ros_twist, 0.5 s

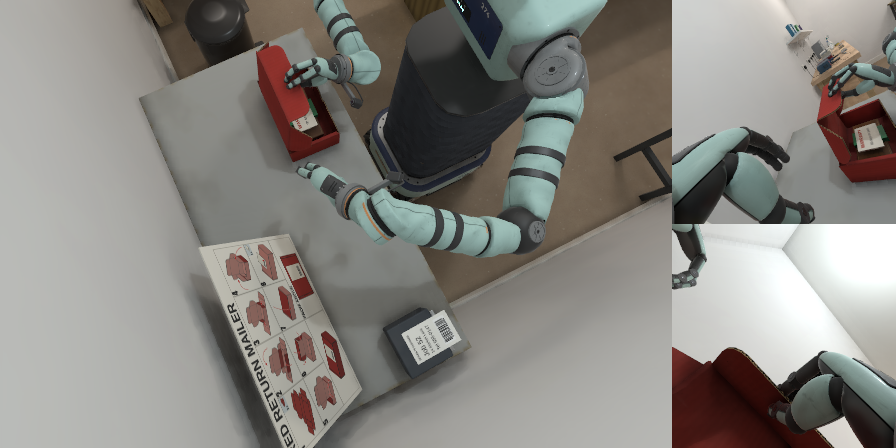R 549 -39 997, 99 -4 -13, 13 -1 99, 0, tips 13 34 103, 19 44 106, 3 44 105. L 587 198 1028, 4 -32 -95, -55 79 -29, 50, tips 12 -8 104, 17 -71 106, 3 -70 105. Base. Camera 660 413 1772, -8 -16 -98, -90 44 0

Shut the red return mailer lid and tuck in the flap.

right_twist: {linear: {x: -0.010, y: 0.001, z: -0.045}, angular: {x: -0.02, y: -0.35, z: 0.01}}
right_gripper: {position: 0.000}
right_thumb: {thumb_x: 0.000, thumb_y: 0.000, thumb_z: 0.000}
right_index: {index_x: 0.000, index_y: 0.000, index_z: 0.000}
right_middle: {middle_x: 0.001, middle_y: 0.002, middle_z: 0.001}
left_twist: {linear: {x: 0.000, y: 0.000, z: 0.000}, angular: {x: 0.00, y: 0.00, z: 0.00}}
left_gripper: {position: 0.050}
left_thumb: {thumb_x: 0.000, thumb_y: 0.000, thumb_z: 0.000}
left_index: {index_x: 0.000, index_y: 0.000, index_z: 0.000}
left_middle: {middle_x: 0.000, middle_y: 0.000, middle_z: 0.000}
cmd_vel: {linear: {x: 0.000, y: 0.000}, angular: {z: 0.000}}
